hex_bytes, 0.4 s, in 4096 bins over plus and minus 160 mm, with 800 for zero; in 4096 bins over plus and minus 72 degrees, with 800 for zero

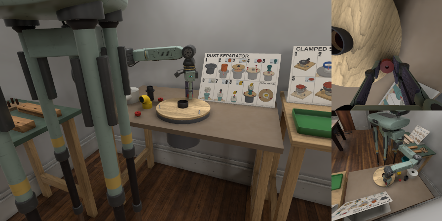R 123 381 1100, 2 100 1, -5 0 100, 31. Base. Camera 437, -2 40 92, 100 5 0

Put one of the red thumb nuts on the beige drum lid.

7FF7FB800800800800A357FD803800
